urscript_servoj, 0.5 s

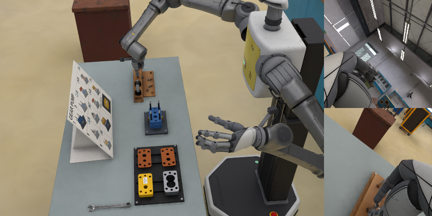R joints 87 53 -110 80 -102 81 -43, 632 -351 54, 0 2 -100, 1 -100 -2, 4, tips 16 37 134, 17 66 135, 7 47 80, -11 43 71. L joints -37 51 48 141 12 -23 141, 397 541 493, 88 -45 14, -41 -88 -23, 104, tips 9 10 133, 25 -112 135, 7 -113 135, -11 -113 131. Torso joints 765. Base. Camera 555 1336 1279, -2 -75 -66, -100 6 -3
servoj([1.5230, 0.9191, -1.9225, 1.3952, -1.7838, 1.4223, -0.7421]) # right
rq_move(245) # right
set_thumb([0.016, 0.037, 0.134]) # right
set_index([0.017, 0.066, 0.135]) # right
set_middle([0.007, 0.047, 0.080]) # right
set_ring([-0.011, 0.043, 0.071]) # right
servoj([-0.6376, 0.8880, 0.8310, 2.4552, 0.2046, -0.4011, 2.4559]) # left
rq_move(0) # left
set_thumb([0.009, 0.010, 0.133]) # left
set_index([0.025, -0.112, 0.135]) # left
set_middle([0.007, -0.113, 0.135]) # left
set_ring([-0.011, -0.113, 0.131]) # left
set_torso([0.765])
set_base([0.000, 0.000, 0.0000])

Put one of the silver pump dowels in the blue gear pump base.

servoj([1.5220, 0.9187, -1.9227, 1.3945, -1.7843, 1.4214, -0.7419]) # right
rq_move(255) # right
set_thumb([0.018, 0.043, 0.134]) # right
set_index([0.018, 0.058, 0.136]) # right
set_middle([0.006, 0.047, 0.080]) # right
set_ring([-0.011, 0.044, 0.071]) # right
set_base([0.000, 0.000, -0.0001])
